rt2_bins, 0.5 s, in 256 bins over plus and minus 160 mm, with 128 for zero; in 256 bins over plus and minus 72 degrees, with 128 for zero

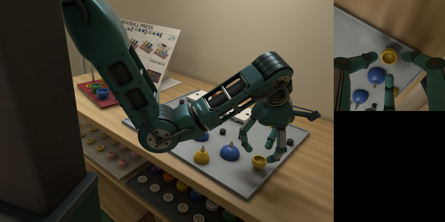R 282 -382 75, 0 0 -100, -89 45 0, 50, tips 0 -33 153, 29 17 152, -29 17 152. Base. Camera -317 -308 468, 84 28 -47, 33 -94 3

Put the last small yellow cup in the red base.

0 128 129 102 128 128 128 169 128 128 128 128 128 128 128 128 128 128 128 128
